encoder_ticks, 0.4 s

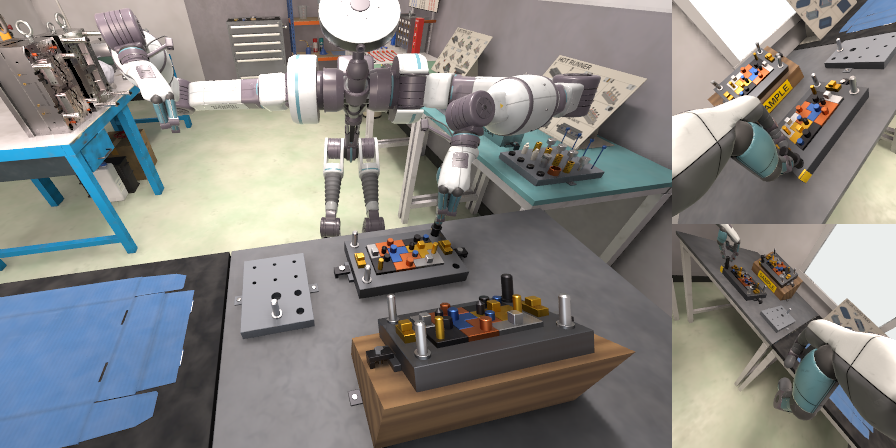R joints -19 79 92 117 111 -89 -12, 481 -515 247, 1 0 -100, 82 57 0, 10, tips 24 37 133, 26 80 136, 9 54 93. L joints 138 65 -93 129 67 -68 57, 672 193 100, 5 -2 -100, -97 23 -6, 1, tips 22 -40 153, 25 -74 155, 8 -51 83. Torso joints 280. Base. Camera 1270 -65 573, -77 -1 -64, 0 100 -1
1837,2947,3098,3384,3311,1032,1912,10,24,37,133,26,80,136,9,54,93,3620,2783,995,3516,2810,1270,2692,1,22,-40,153,25,-74,155,8,-51,83,280,0,0,2048

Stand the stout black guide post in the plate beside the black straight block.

1837,2946,3099,3384,3311,1032,1912,10,24,37,133,26,79,136,9,54,92,3615,2785,994,3519,2803,1273,2695,0,23,-55,148,27,-59,150,8,-51,83,280,0,0,2048
